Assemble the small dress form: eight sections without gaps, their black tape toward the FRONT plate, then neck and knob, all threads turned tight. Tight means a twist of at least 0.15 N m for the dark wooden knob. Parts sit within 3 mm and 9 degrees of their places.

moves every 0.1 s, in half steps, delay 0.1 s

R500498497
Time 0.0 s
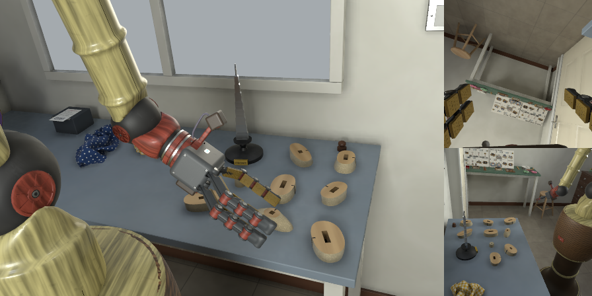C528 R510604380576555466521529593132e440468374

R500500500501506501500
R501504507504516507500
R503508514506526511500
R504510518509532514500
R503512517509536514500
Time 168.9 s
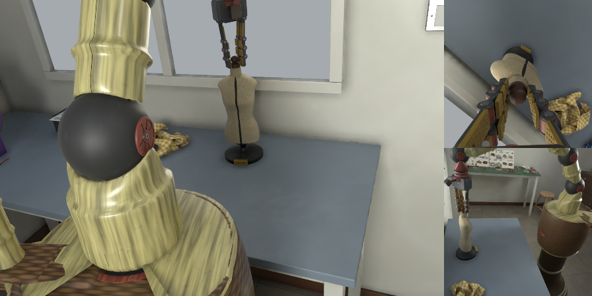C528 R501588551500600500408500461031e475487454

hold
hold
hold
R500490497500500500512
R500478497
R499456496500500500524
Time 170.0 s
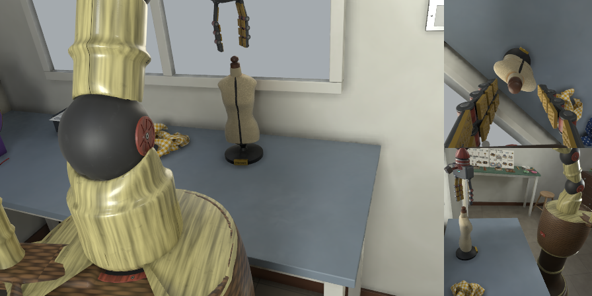C528 R500572547500600500408500461067e473479448

R476462413
R476474413
R479486421
R484492437
R488496455
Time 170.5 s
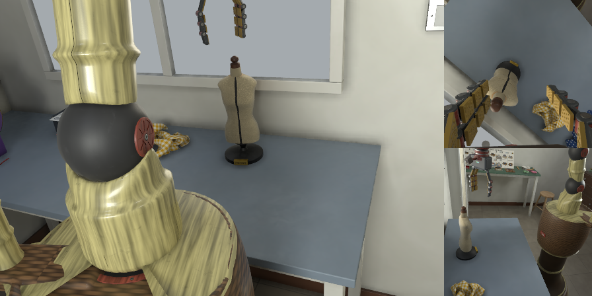C528 R494563526500600501408501461090e468465428

R493498473
R496498485
hold
R501496496
hold
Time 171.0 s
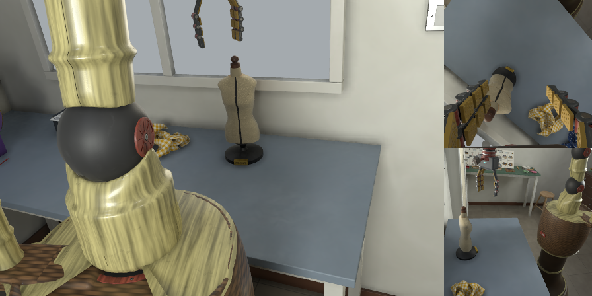C528 R492563520500600500408500461090e466463423

hold
hold
hold
hold
hold
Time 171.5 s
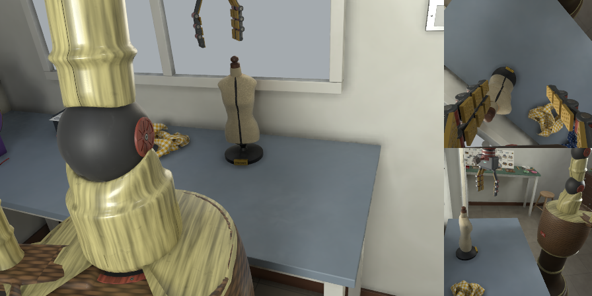C528 R492563520500600500408500461090e467463423

hold
hold
hold
hold
hold
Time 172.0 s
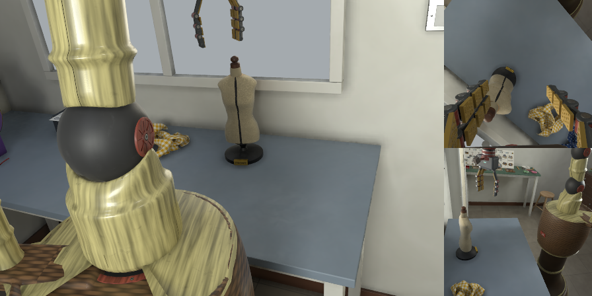C528 R492563520500600500408500461090e467463423

done
